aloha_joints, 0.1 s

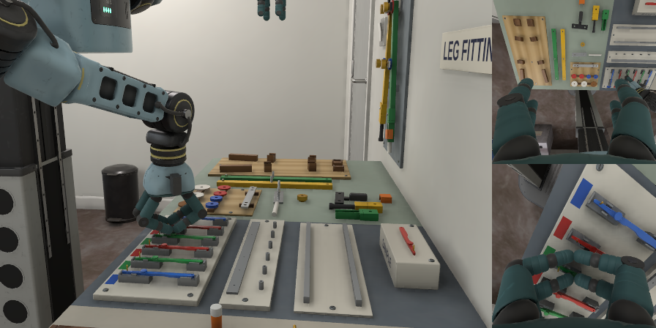R joints 29 61 -77 122 47 -69 33, 277 -198 10, -5 7 -100, 86 52 0, 0, tips 19 -7 109, 19 7 109, -19 8 109, -19 -8 109. L joints 114 39 -92 102 -69 99 -25, 434 125 409, 0 0 -100, 0 -100 0, 112, tips 19 66 131, 19 -66 131, -19 -66 131, -19 66 131. Torso joints 801. Base. Camera 515 -957 316, -13 97 -23, 99 13 -1
[1.993, 0.675, -1.601, 1.787, -1.197, 1.727, -0.434, 1.00, 0.019, 0.066, 0.131, 0.019, -0.066, 0.131, -0.019, -0.066, 0.131, -0.019, 0.066, 0.131, 0.505, 1.069, -1.342, 2.136, 0.822, -1.207, 0.576, 0.00, 0.019, -0.007, 0.109, 0.019, 0.007, 0.109, -0.019, 0.008, 0.109, -0.019, -0.008, 0.109, 0.801, 0.000, 0.000, 0.000]

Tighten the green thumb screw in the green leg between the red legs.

[1.993, 0.675, -1.601, 1.786, -1.197, 1.727, -0.435, 1.00, 0.019, 0.066, 0.131, 0.019, -0.066, 0.131, -0.019, -0.066, 0.131, -0.019, 0.066, 0.131, 0.491, 1.068, -1.329, 2.136, 0.811, -1.204, 0.656, 0.05, 0.019, -0.012, 0.109, 0.019, 0.012, 0.109, -0.019, 0.012, 0.109, -0.019, -0.012, 0.109, 0.801, 0.000, 0.000, 0.000]
